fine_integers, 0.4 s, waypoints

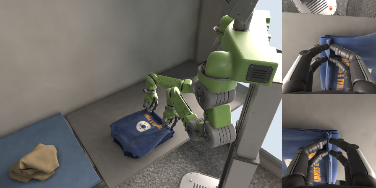R 499 -181 87, 5 8 -100, -53 -84 -9, 2, tips 19 -10 146, 18 7 144, -18 8 145, -18 -10 145. L 325 -72 86, 5 8 -100, 53 85 9, 1, tips 18 9 145, 18 -7 145, -18 -9 145, -18 9 145. Base. Camera 63 884 1106, 34 -72 -60, -92 -38 -6
49886,-18106,8670,-29348,8438,-423,157,1858,-1016,14556,1842,740,14411,-1842,792,14464,-1842,-991,14542,32488,-7157,8643,8548,29933,1353,86,1815,947,14517,1842,-738,14475,-1842,-873,14466,-1842,862,14473,0,0,0

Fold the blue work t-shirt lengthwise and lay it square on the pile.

49561,-18705,8740,-29507,8490,-306,1041,1858,-1480,14609,1842,1452,14575,-1842,1405,14622,-1842,-1400,14597,32090,-7760,8661,8569,30003,1135,1059,1814,1512,14668,1842,-1444,14628,-1842,-1382,14621,-1842,1421,14626,5,9,1
